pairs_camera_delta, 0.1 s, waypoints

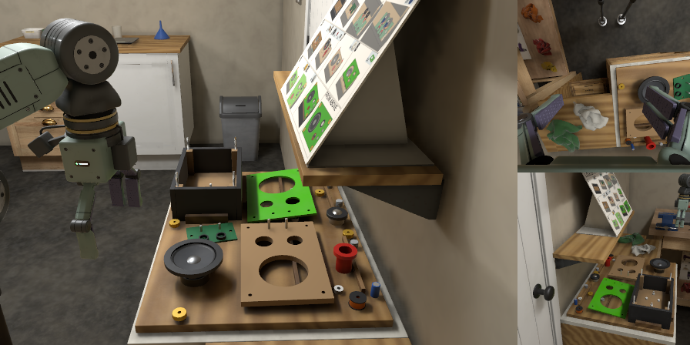R -209 79 607, 0 90 44, 8 -43 90, 120. Base. Camera 590, 0 -90 -44

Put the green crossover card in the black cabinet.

position x=+0 y=+0 z=+0 grip=+1 | base forward=+4 left=+51 turn_left=+1.2
